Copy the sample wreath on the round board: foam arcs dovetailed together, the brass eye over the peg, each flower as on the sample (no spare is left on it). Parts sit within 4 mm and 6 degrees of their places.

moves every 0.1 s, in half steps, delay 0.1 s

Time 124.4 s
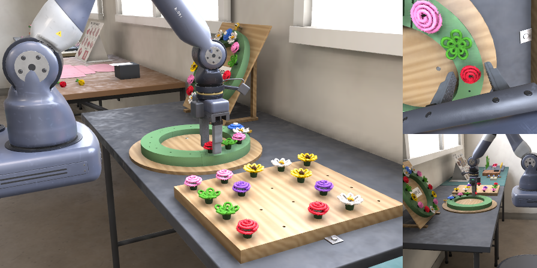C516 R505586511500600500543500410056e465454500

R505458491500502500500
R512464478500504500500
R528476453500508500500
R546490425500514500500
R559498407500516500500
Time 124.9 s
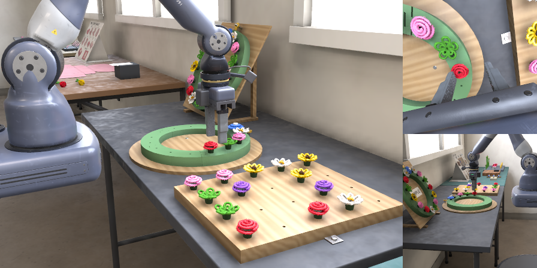C516 R511578501500600500537500407056e462452494

R562500402500516500500
R559500407500516500500
R549502421498514500500
R536508439498512498500
R522514464
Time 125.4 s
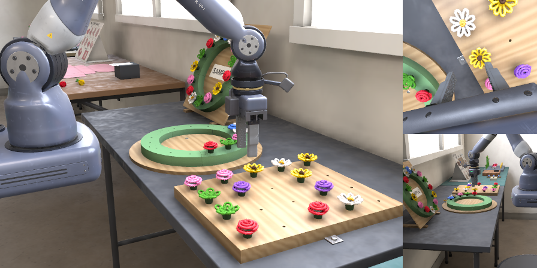C516 R525578480499600500525500403056e469456484

R511514482500502500500
hold
hold
hold
R500516500
R500534500
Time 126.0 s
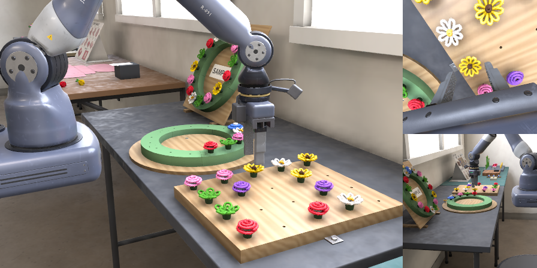C516 R527580476499600500523500403056e472459481

R500538498
R498528498500502498463
R498516500
R498508500500500500500
hold
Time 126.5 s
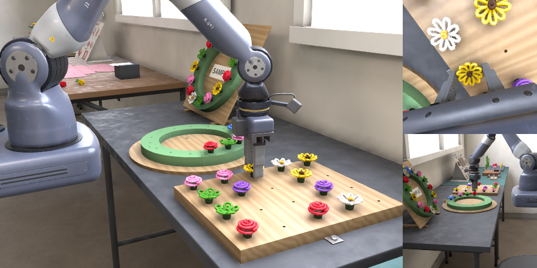C516 R527588476500600500522500402043e476463481

hold
hold
R498500500
R498482500
R496456503
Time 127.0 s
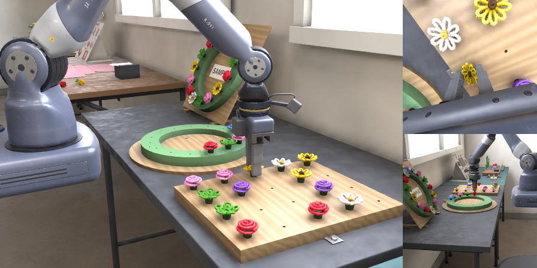C516 R527588476500600500522500403024e476463481

R486430513
R470422527500500500494
R446444550
R425474570
R413490582
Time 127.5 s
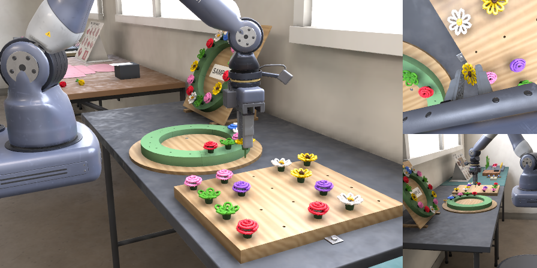C516 R519573484500600499522499403023e461451486

R411496584
R412500580
R419504575
R437518559
R456532540
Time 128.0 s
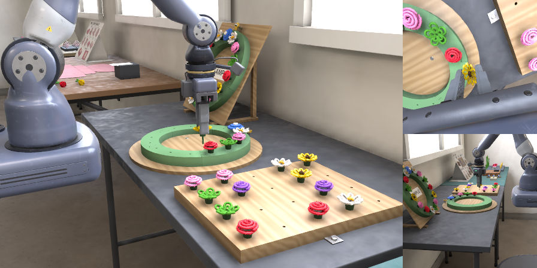C516 R498572504500600499522499403023e450445494

R477538520
R493536507
R498530500
R500526498
R500526498
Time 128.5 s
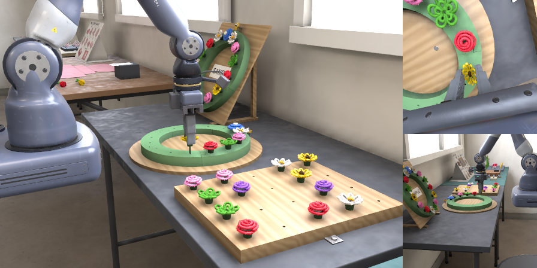C516 R492581509500600500522500403023e455448499

R500526498
R500516498
hold
hold
hold
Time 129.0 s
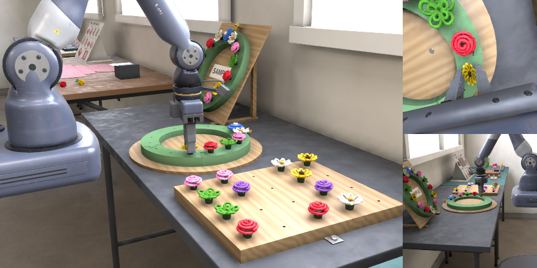C516 R492586509500600500522500403023e459451500

hold
R500500500
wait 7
R500500500500500500534
hold
R498502498
hold
hold
